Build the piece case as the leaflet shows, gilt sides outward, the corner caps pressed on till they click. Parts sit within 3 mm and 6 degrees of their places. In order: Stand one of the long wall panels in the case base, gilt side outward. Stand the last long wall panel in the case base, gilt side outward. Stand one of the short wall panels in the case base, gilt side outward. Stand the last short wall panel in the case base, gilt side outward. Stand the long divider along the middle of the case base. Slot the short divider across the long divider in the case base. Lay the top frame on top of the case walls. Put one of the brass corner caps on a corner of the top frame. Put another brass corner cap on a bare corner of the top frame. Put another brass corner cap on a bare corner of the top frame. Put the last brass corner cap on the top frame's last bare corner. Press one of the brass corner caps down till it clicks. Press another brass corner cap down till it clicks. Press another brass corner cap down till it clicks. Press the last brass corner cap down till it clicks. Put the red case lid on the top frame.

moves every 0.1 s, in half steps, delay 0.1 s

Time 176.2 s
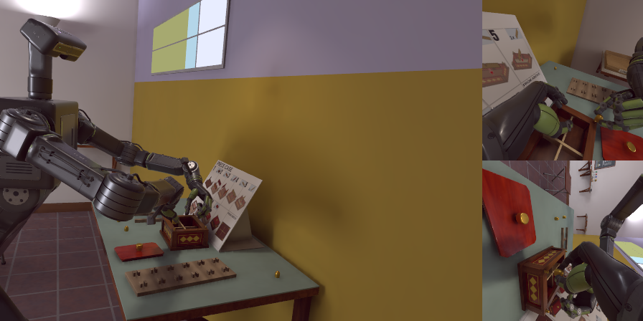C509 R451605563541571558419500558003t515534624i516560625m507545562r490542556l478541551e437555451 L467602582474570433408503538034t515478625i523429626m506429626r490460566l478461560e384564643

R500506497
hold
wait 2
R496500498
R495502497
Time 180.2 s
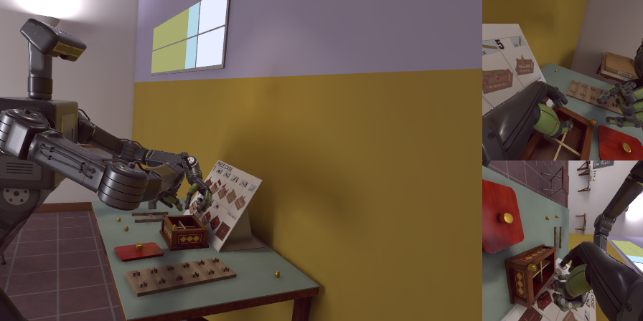C509 R450593564541571558418500558018t515524624i516570626m507543574r490540566l479539559e439549450 L466597583476570433407503537034t515478625i523429626m506429626r490460566l478461560e383562644

B500500548
B500500559
B501500566
B501500571
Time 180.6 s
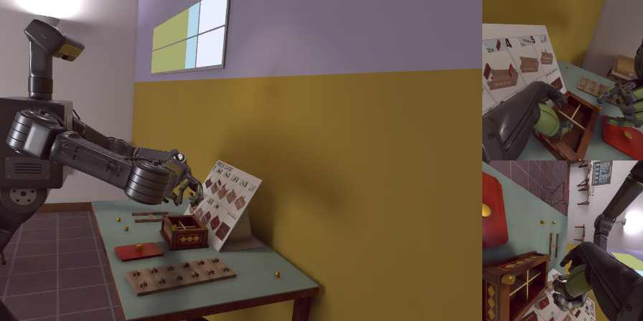C509 R445593577533571563412500547018t515524624i516570626m507543575r490540566l479539559e449549463 L458597599484570430403503524034t515478625i523429626m506429626r490460566l478461560e367562648

B500500572
B500500570
B500500565
B500500557
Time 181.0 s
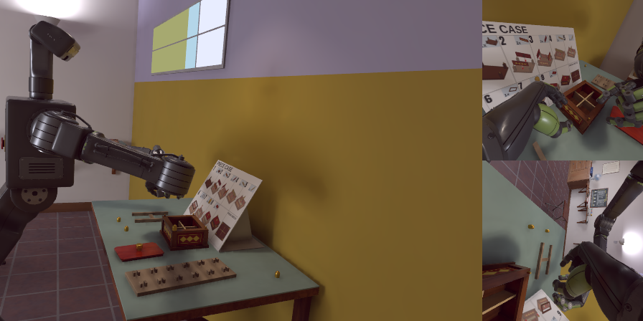C509 R430593600517571569403500524018t515524624i516570626m507543575r490540566l479539559e461549487 L437597624502570428400503500034t515478625i523429626m506429626r490460566l478461560e340562650

B500500546
B500500533
B500500519
hold
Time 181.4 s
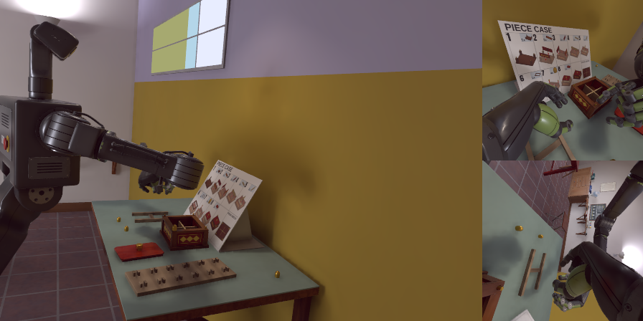C509 R420593610508571570401500511018t515524624i516570626m507543575r490540566l479539559e465549504 L424597634511570429401503487034t515478625i523429626m506429626r490460566l478461560e322562648

hold
hold
hold
hold
